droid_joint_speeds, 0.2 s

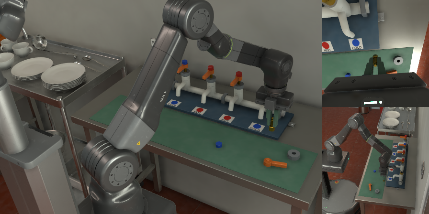R joints 19 49 70 0 60 -19, 588 -252 83, 0 0 -100, 0 -100 0, 11. Torso joints 452. Base. Camera -482 -611 894, 66 51 -55, 56 -82 -9

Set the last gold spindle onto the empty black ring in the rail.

[-0.23, 0.09, -0.58, 0.00, 0.49, 0.23, 1.00, 0.000, 0.000, 0.000, 0.00]
